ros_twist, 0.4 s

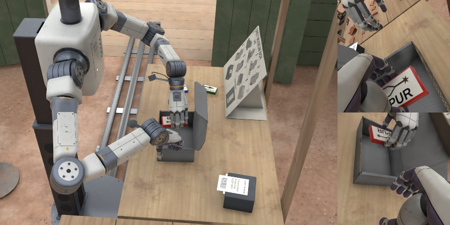R 404 -221 952, 0 -1 -100, 47 88 -1, 55, tips 15 11 124, 21 82 126, 4 82 125, -13 82 122, -27 84 109. L 423 -8 921, 0 0 -100, -13 99 1, 54, tips 15 -10 124, 21 -78 125, 4 -78 125, -13 -78 122, -28 -74 109. Base. Camera 485 -1335 2134, -5 75 -66, 100 6 0

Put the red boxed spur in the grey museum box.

right_twist: {linear: {x: 0.000, y: 0.000, z: 0.000}, angular: {x: 0.00, y: 0.00, z: 0.00}}
right_gripper: {position: 0.055}
right_thumb: {thumb_x: 0.000, thumb_y: 0.000, thumb_z: 0.000}
right_index: {index_x: 0.000, index_y: 0.000, index_z: 0.000}
right_middle: {middle_x: 0.000, middle_y: 0.000, middle_z: 0.000}
right_ring: {ring_x: 0.000, ring_y: 0.000, ring_z: 0.000}
right_little: {little_x: 0.000, little_y: 0.000, little_z: 0.000}
left_twist: {linear: {x: 0.008, y: -0.067, z: -0.009}, angular: {x: -0.01, y: 0.01, z: -0.17}}
left_gripper: {position: 0.039}
left_thumb: {thumb_x: 0.000, thumb_y: 0.000, thumb_z: 0.000}
left_index: {index_x: 0.000, index_y: 0.000, index_z: 0.000}
left_middle: {middle_x: 0.000, middle_y: 0.000, middle_z: 0.000}
left_ring: {ring_x: 0.000, ring_y: 0.000, ring_z: 0.000}
left_little: {little_x: 0.000, little_y: 0.000, little_z: 0.000}
cmd_vel: {linear: {x: 0.000, y: 0.000}, angular: {z: 0.000}}
